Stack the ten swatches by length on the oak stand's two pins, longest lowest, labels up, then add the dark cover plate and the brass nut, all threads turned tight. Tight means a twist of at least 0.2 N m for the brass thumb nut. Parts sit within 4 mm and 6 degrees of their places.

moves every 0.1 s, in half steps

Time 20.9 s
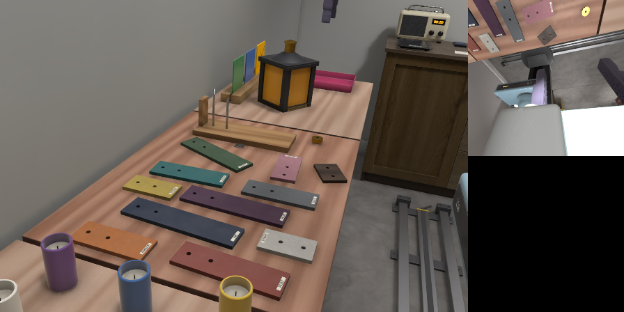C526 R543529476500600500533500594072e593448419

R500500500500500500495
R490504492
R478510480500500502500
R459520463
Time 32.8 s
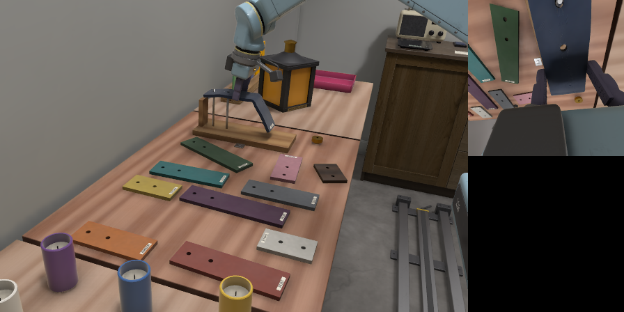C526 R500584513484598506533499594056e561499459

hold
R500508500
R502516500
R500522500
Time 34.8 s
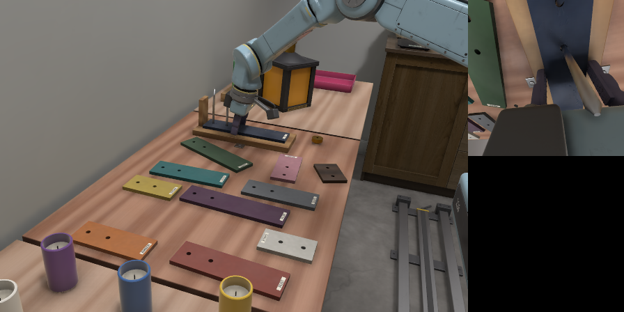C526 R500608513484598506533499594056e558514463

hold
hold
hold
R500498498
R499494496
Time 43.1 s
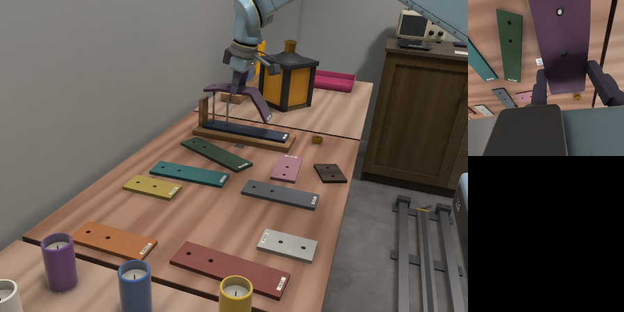C526 R499580513484598507533499594056e560499457

R500510500
R500510500
R500510500
R500512500
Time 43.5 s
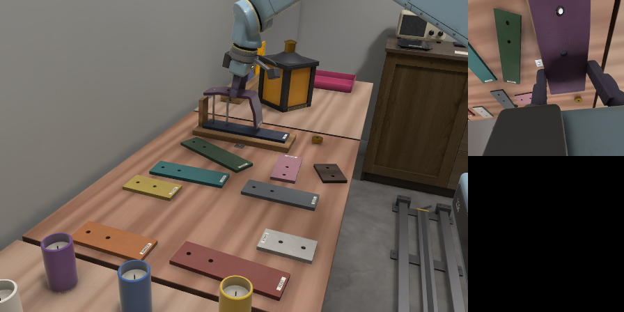C526 R499583513484598507533499594056e559500457

R500510500
hold
hold
hold
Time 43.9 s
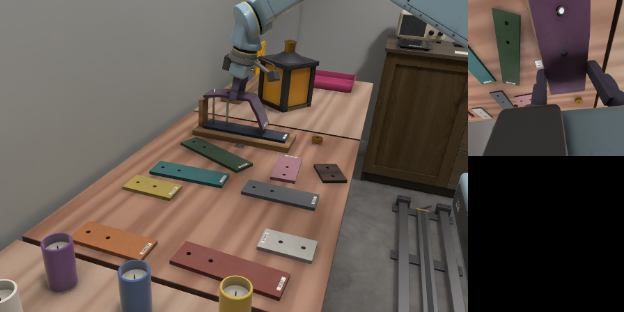C526 R499584513484598507533499594056e559500458

R502508500
R502518500
R500526500
R500528500
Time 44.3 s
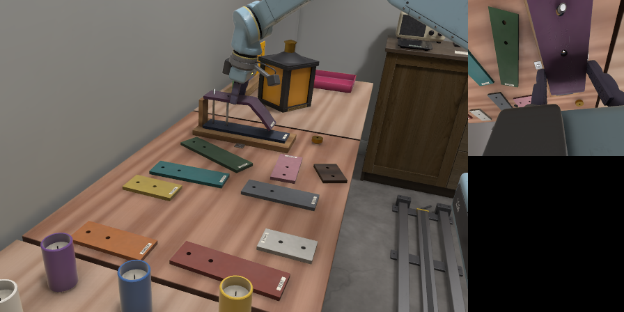C526 R499588513484598506533499594056e559502458

R500532500
R500536500
R500540500
R500540500
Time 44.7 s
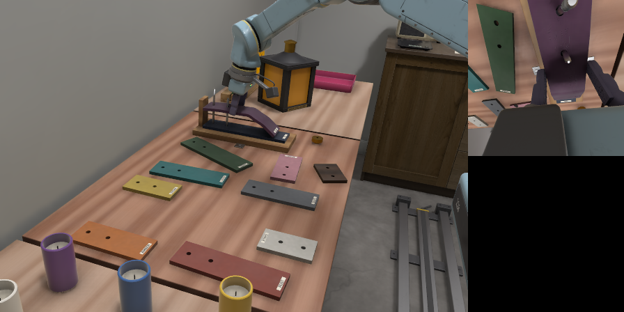C526 R499594513484598507533499594056e558507459

R500540500
R500540500
R500534500
R500528500
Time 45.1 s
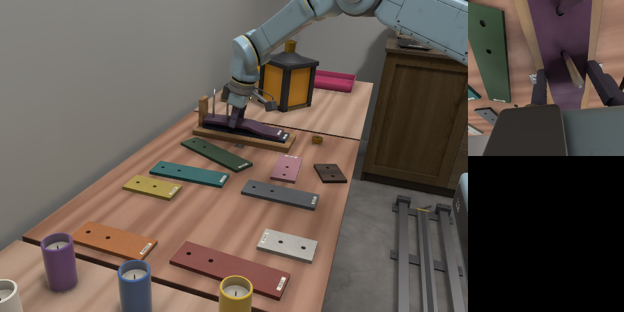C526 R499604513484598507533499594056e557512461

R500516500
R500506500
hold
hold
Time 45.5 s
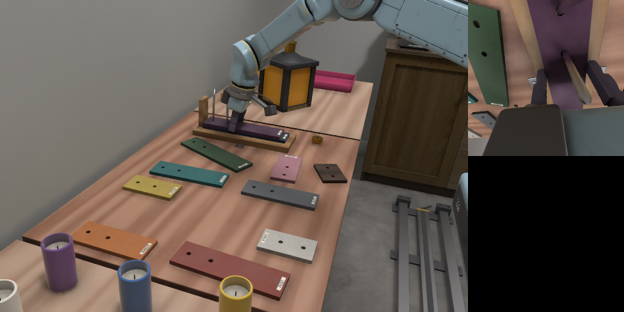C526 R499606513484598507533499594056e556513461

R500500500500500500512
hold
hold
hold
hold
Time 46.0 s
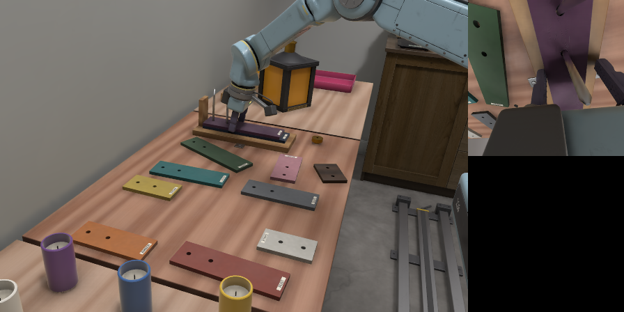C526 R499606513484598507533499594068e556513461

R500498498
R497486494
R497468492500502500500
R486462478500510500500
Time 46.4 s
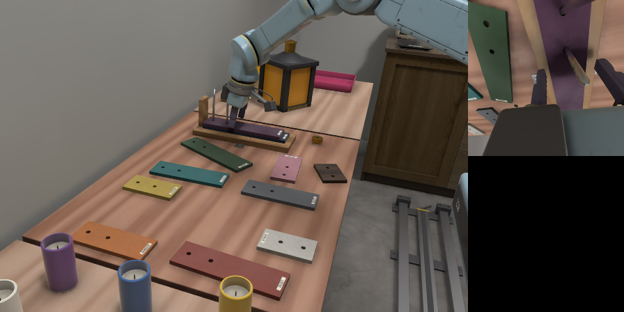C526 R498602512484598507534499594068e556511460

R467466453500522500500
R449484432500530500500
R445500425500534502500
R447518424500534502500
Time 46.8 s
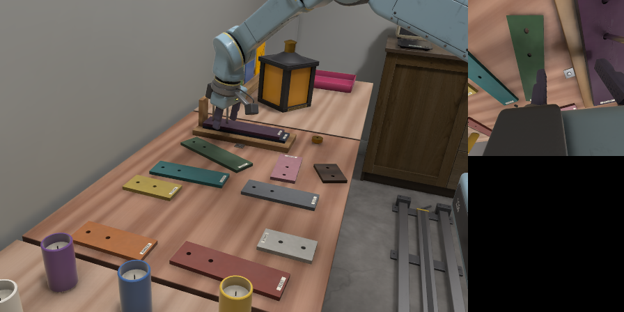C526 R488599498484598511555500584068e549505449

R447528422500534502500
R456538437500528502500
R473540464500518500500
R489534484500508500500
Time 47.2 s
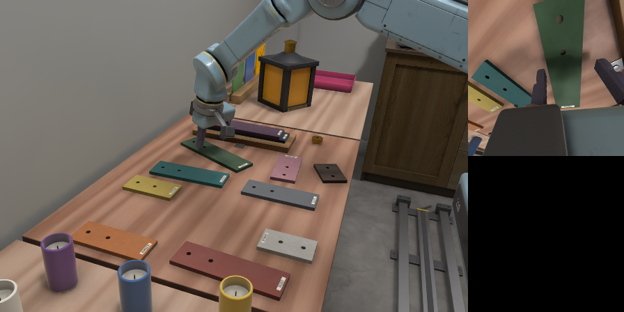C526 R480607487486598514569500572068e540509439

hold
hold
hold
hold
R500502500
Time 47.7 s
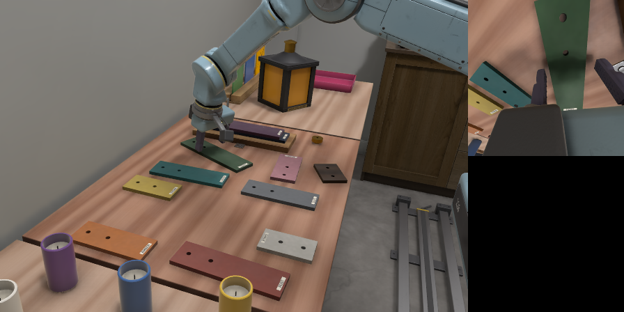C526 R480608486486598514569500573068e539510439

R500508502
R500512502
R500512502
R502510500
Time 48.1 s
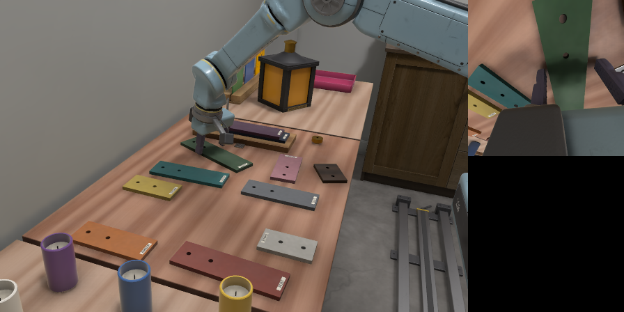C526 R480610487485598514569500573068e539512439

R502510502
R503510504
R502508502
hold
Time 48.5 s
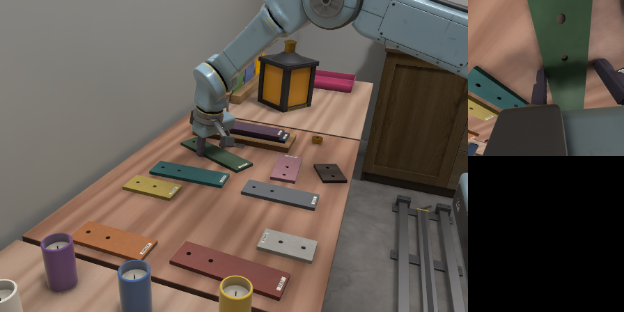C526 R480612487486598514569500573068e539513440

hold
R500502500500500498485
hold
R500502500500500500500
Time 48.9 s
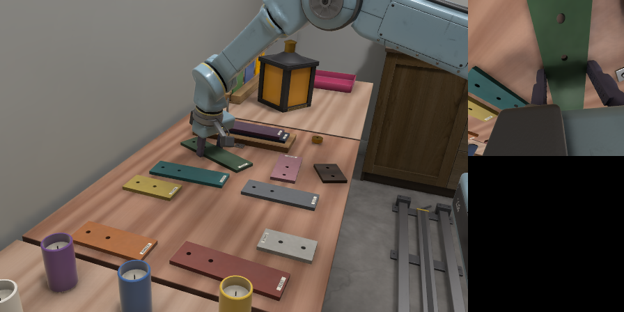C526 R480612487487598514569499573056e538513439

hold
hold
R500502500500500500496
hold
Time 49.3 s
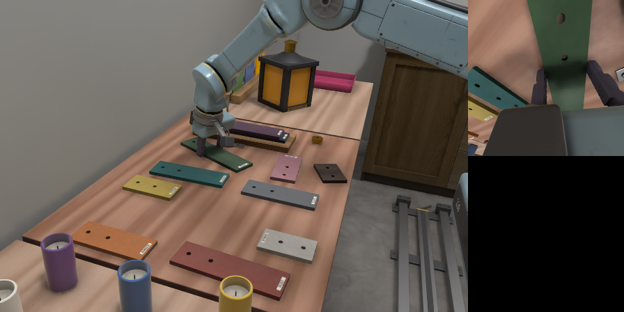C526 R480612487486598514569499573056e538513439

hold
R500486500
R500468500
R500442500
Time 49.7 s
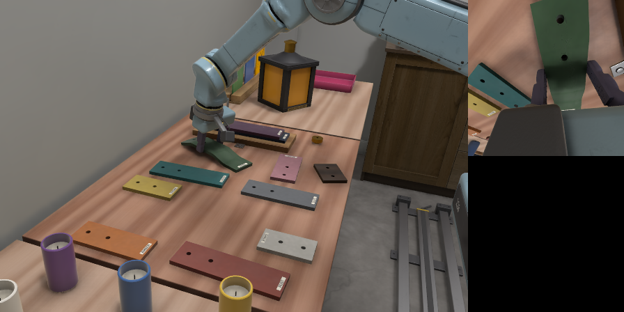C526 R481607487486598514569499573056e539511439

R498424500
R500408502500498500500
R503404506
R509404517500494500500
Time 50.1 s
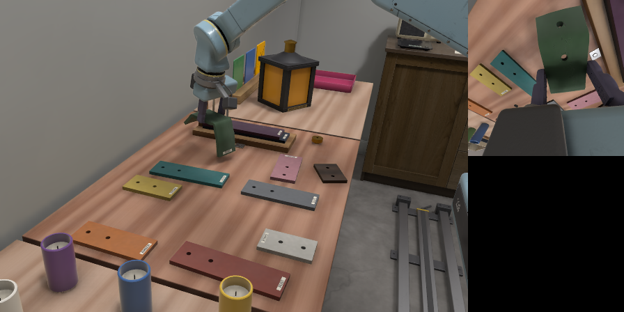C526 R481587488486598514568499573056e543499436

R515410526500488500500
R526428544500480500500
R538450560500474500500
R544476571498470500500
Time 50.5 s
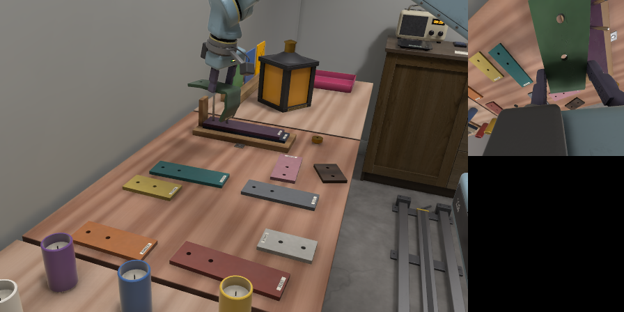C526 R486574496484598512557499582056e550491441

R546492575500468500500
R544506571500468502500
R538514562500472502500
R528522542500482500500
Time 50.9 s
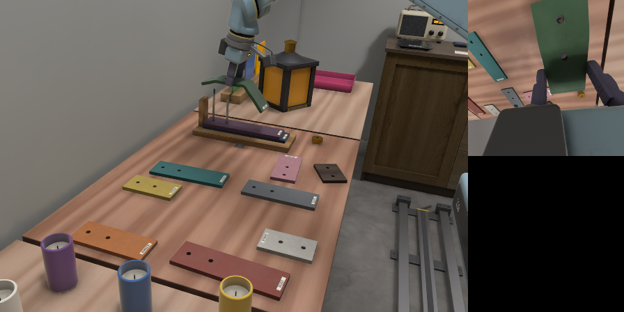C526 R496575513481598508535499594056e559495454

R514526520500492500500
R503518506500496500500
hold
hold
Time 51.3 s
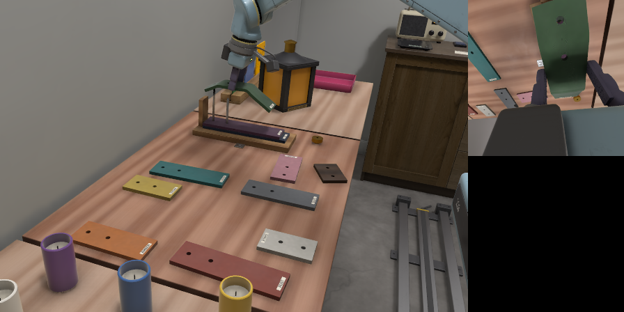C526 R497578514481598507533499595056e560498456

R500500500
hold
hold
hold
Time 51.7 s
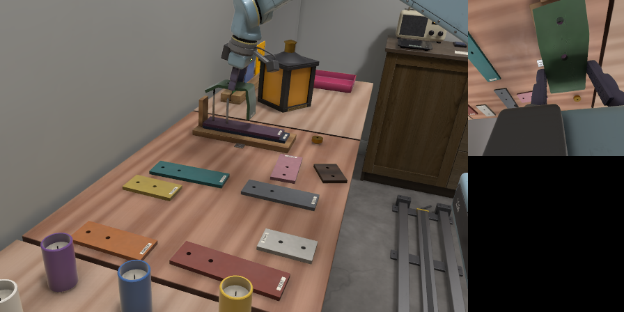C526 R497578514481598507533499594056e560498456

R500502500
R500504500
R500508500
R500510500
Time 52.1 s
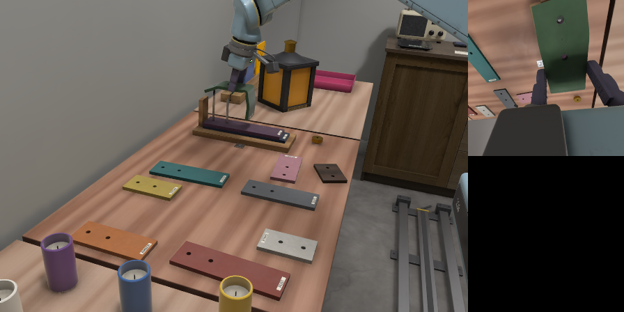C526 R497579514481598507533499594056e560498457

R500512500
R500512500
R500512500
R500510500
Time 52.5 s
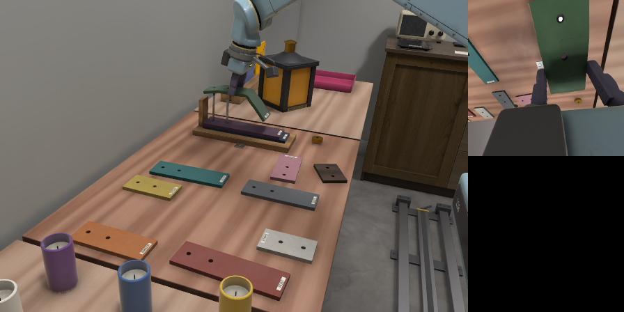C526 R497582514482598507533499594056e559500457

R500510500
R500512500
R500512500
hold
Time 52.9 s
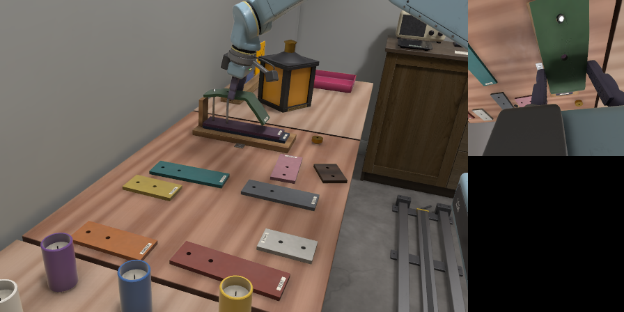C526 R497584514481598507533499594056e559501458

hold
hold
R502508500
R502516500
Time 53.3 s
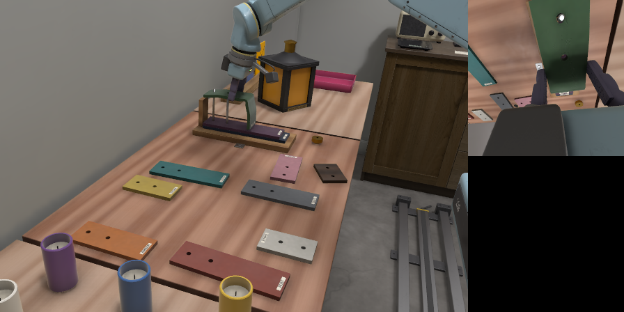C526 R498585514481598507533499594056e559501458

R500522500
R500524500
R500530500
R500534500
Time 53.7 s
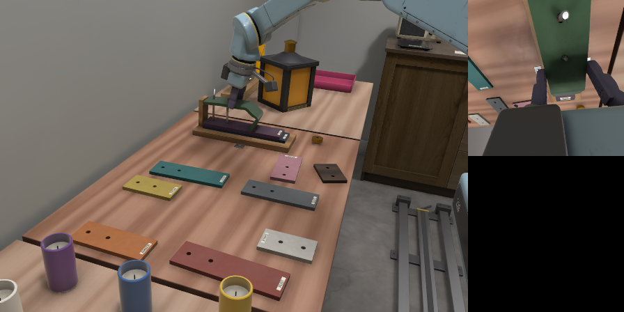C526 R498591514481598507533499594056e558504459

R500536500
R500536500
R500538500
R500538500
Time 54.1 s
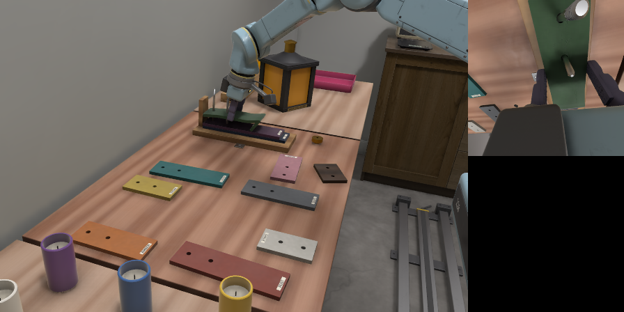C526 R498598514482598507533499595056e557509460

R500532500
R500526500
R500514500
R500504500
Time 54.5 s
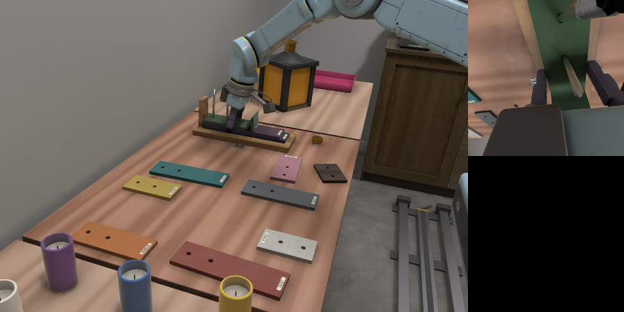C526 R498604514481598507533499594056e556513461

hold
hold
R500500500500500500512
hold
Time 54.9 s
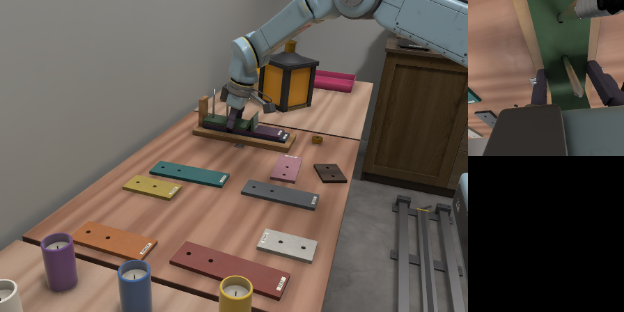C526 R498604514482598507533499594058e556513461

hold
hold
R500500498
R499498496
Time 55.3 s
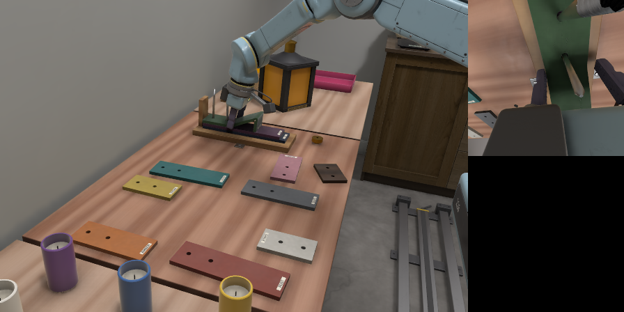C526 R498604514482598507533499594068e556513461

R507494493
R521490490
R536486487
R546484485
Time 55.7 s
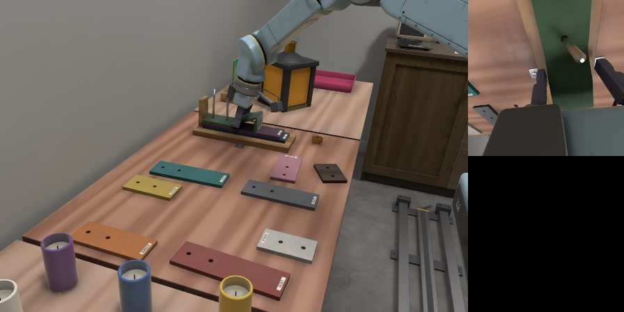C526 R503602511481598507533499594068e559507460

R548484483
R550484483
R546484483
R540484486498500500500
